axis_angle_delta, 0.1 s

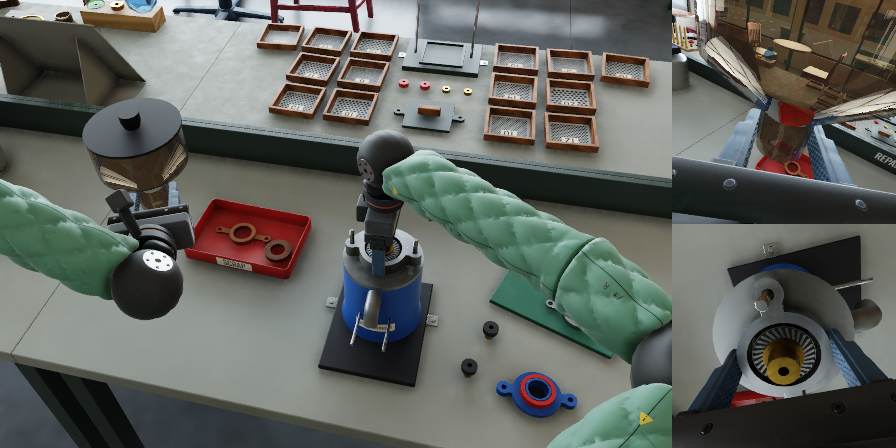R 814 -144 188, 0 0 -100, -100 -8 0, 83. L 669 180 371, 86 48 -16, 49 -87 0, 47. Base. Camera 103 -318 1016, 65 24 -72, 31 -95 -4

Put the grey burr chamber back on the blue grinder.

right position: 0.0 0.0 -0.1; gripper: 10.2
left position: 0.0 0.0 0.1; rotation: 0.28 -0.96 -0.03 0.1; gripper: 3.7
base: 0.0 0.0 0.0
